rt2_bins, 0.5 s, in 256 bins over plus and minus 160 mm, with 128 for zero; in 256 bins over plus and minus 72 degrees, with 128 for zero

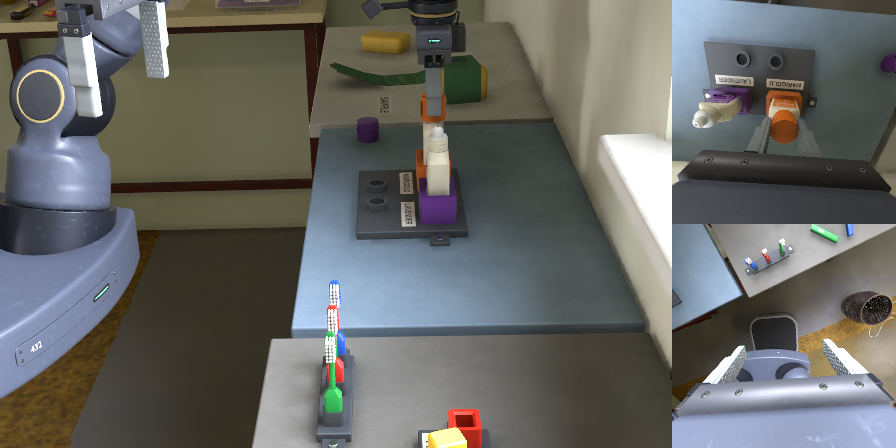R 376 -127 341, 0 0 -100, 0 -100 0, 110. L 500 475 137, 0 0 -100, -30 95 0, 35. Camera 906 -938 625, -34 84 -42, 93 35 -4

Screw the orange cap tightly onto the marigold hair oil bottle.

0 128 128 128 128 128 128 0 128 128 128 128 128 93 180
